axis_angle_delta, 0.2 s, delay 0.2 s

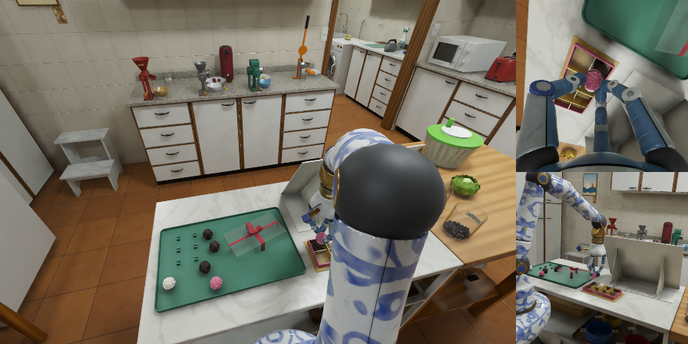R 416 -156 89, 0 1 -100, 100 -3 0, 14, tips 0 -34 146, 5 1 148, -6 1 147. Base. Camera 24 131 651, 77 -19 -61, -24 -97 0

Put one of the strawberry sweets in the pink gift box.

position: 1.0 -7.6 -1.2; rotation: -0.97 -0.22 -0.10 0.5; gripper: 2.3; thumb: 0.0 1.5 -0.5; index: -2.2 -1.1 -1.6; middle: 2.2 -1.0 -1.5
base: 0.0 0.0 0.0
